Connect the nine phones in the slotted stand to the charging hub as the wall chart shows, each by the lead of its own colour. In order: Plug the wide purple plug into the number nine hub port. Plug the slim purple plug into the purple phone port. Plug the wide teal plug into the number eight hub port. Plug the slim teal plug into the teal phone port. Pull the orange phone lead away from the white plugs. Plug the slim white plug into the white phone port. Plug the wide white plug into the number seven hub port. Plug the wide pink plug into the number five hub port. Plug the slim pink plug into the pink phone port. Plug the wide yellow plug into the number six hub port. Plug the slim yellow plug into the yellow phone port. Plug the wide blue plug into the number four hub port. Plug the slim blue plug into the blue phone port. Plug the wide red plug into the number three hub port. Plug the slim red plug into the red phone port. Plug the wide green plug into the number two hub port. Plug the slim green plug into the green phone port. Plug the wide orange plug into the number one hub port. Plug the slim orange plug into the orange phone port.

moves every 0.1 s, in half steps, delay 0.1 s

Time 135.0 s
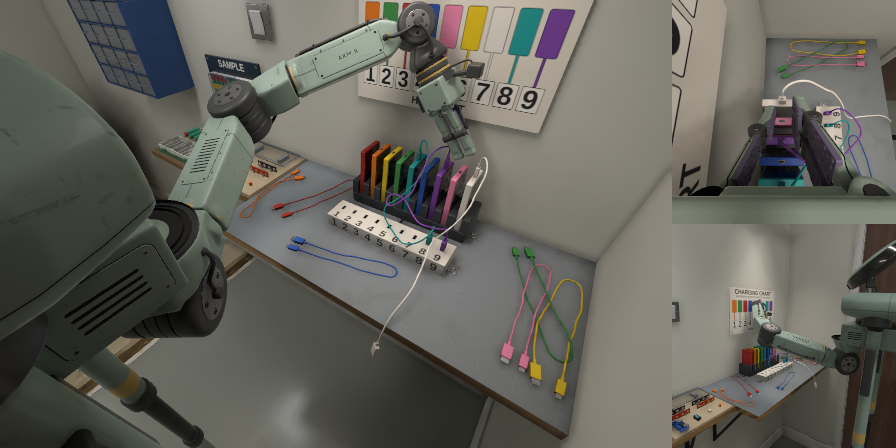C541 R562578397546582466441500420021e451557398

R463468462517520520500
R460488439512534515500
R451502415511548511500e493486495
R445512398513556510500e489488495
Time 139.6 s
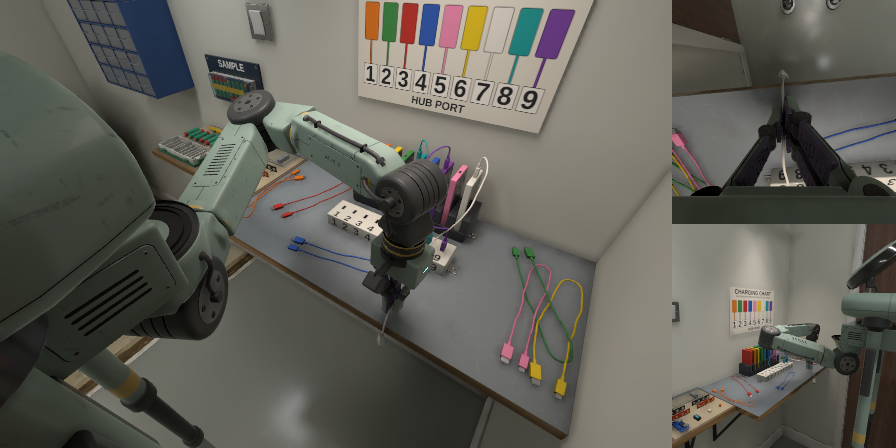C541 R521620333500600500426500568002e459563398

R500428500500502500500e497468490
R502432502500508500500
R505436505500518500500
R509458509500544502500
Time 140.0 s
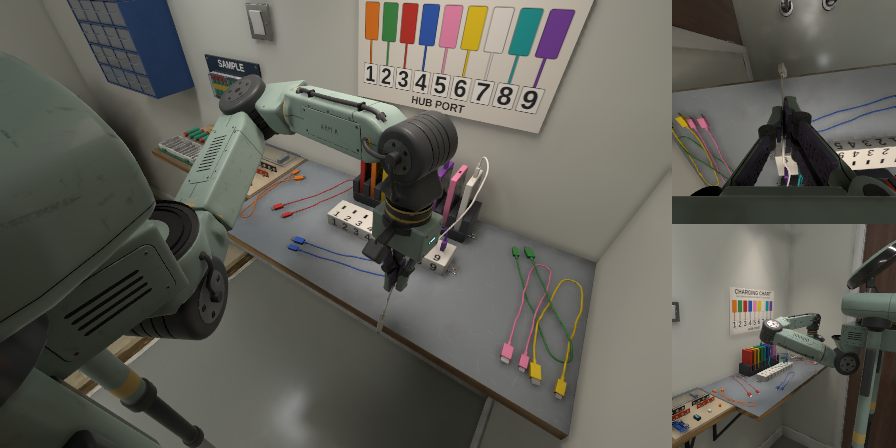C541 R521604333501600500429500571002e458556397

R516480512500568502500e519520504
R520496516500580500500e508508501
R520500518500584500500e502504502
R520500518500586500500e502496498
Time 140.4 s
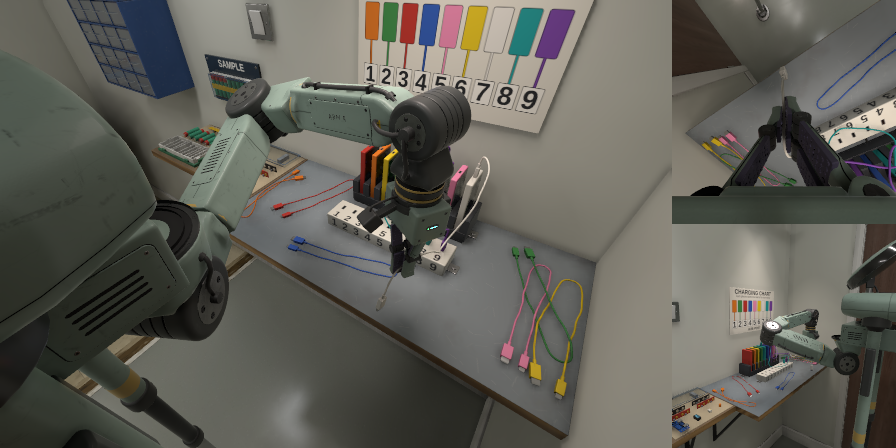C541 R525600336500600500472500596002e460558397

R520500516500584500500e508508501
R518500516502584500500e504500499
R518502514502576500500e506500499
R519508510500560500500e510508501
